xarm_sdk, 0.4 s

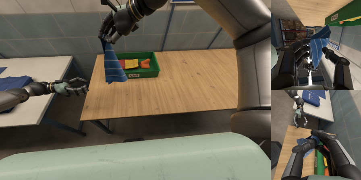R 533 84 472, 25 76 -61, 90 6 44, 0, tips 0 -1 144, 23 -5 144, 0 12 150, -23 -5 144. L 495 274 218, 17 -97 -17, 99 17 2, 34, tips 0 27 145, 23 -25 146, 0 -25 147, -23 -25 147. Base. Head -5 55. Camera 127 -4 658, 57 -5 -82, -9 -100 0
right.set_servo_cartesian([533.4, 84.0, 472.3, 143.9, -41.5, 119.3])
right.set_gripper_position(0)
right.move_thumb(0.0, -1.4, 143.6)
right.move_index(23.0, -4.6, 144.2)
right.move_middle(0.0, 12.0, 150.1)
right.move_ring(-23.0, -4.8, 143.8)
left.set_servo_cartesian([495.2, 273.6, 218.4, 172.3, 79.9, 92.0])
left.set_gripper_position(228)
left.move_thumb(0.0, 26.6, 144.9)
left.move_index(23.0, -24.9, 146.5)
left.move_middle(0.0, -24.9, 146.7)
left.move_ring(-23.0, -25.1, 146.6)
base.move(0.0, 0.0, 0.0)
head.move(-5.1, 55.1)

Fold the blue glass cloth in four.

right.set_servo_cartesian([534.3, 82.6, 471.3, 127.7, -35.1, 132.0])
right.move_thumb(0.0, 7.4, 139.4)
right.move_index(23.0, -4.9, 144.0)
right.move_middle(0.0, -4.3, 143.5)
right.move_ring(-23.0, -4.9, 143.8)
left.set_servo_cartesian([495.3, 273.3, 218.4, 172.3, 79.9, 92.0])
left.set_gripper_position(229)
left.move_thumb(0.0, 26.7, 144.8)
left.move_index(23.0, -25.1, 146.4)
left.move_middle(0.0, -24.6, 146.6)
left.move_ring(-23.0, -24.9, 146.5)
